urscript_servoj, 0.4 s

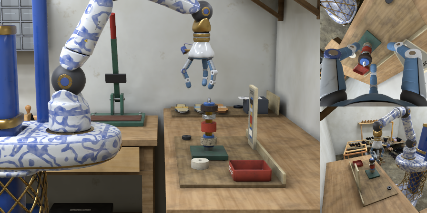R joints 4 20 20 92 -7 69 8, 510 99 253, 0 1 -100, 99 16 0, 71, tips 0 -44 147, 38 22 147, -38 22 147. Torso joints 540. Base. Camera 338 -1628 457, 2 99 -16, 100 -2 0
servoj([0.0662, 0.3495, 0.3550, 1.6033, -0.1151, 1.2066, 0.1453])
rq_move(127)
set_thumb([0.000, -0.044, 0.147])
set_index([0.038, 0.022, 0.147])
set_middle([-0.038, 0.022, 0.147])
set_torso([0.540])
set_base([0.000, 0.000, 0.0000])

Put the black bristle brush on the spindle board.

servoj([0.1995, 0.3740, 0.3250, 1.5679, -0.1236, 1.2183, 0.1079])
set_thumb([0.000, -0.043, 0.147])
set_middle([-0.038, 0.021, 0.147])
set_base([0.000, 0.000, 0.0004])
